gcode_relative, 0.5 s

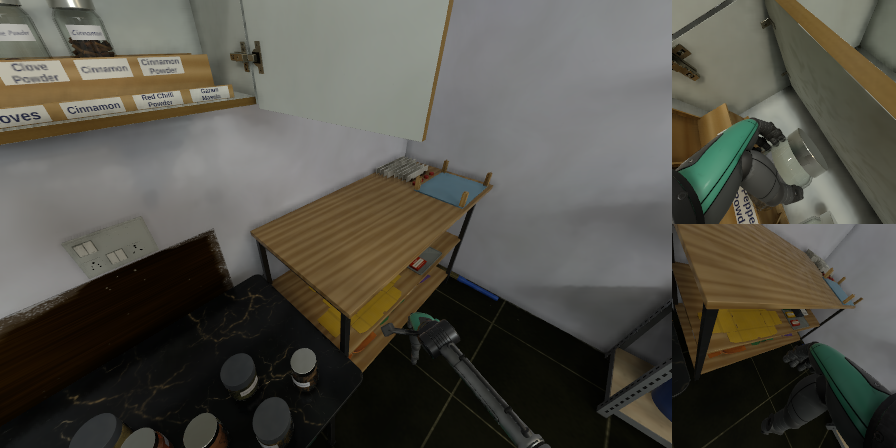R 486 -219 837, 0 -1 -100, 98 -19 0, 90, tips 15 -5 124, 21 100 125, 4 100 126, -13 100 122, -28 100 105. L 455 748 1589, 91 37 20, 38 -92 -2, 72, tips 15 -5 125, 20 -92 125, 4 -92 125, -13 -90 122, -27 -88 109. Base. Head 0 36. Camera 88 1 1530, 81 0 -58, 0 -100 0

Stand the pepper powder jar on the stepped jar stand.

T2 G91 G1 X59.6 Y24.6 Z-8.2 A-1.4 B3.5 C-0.3 S57.3
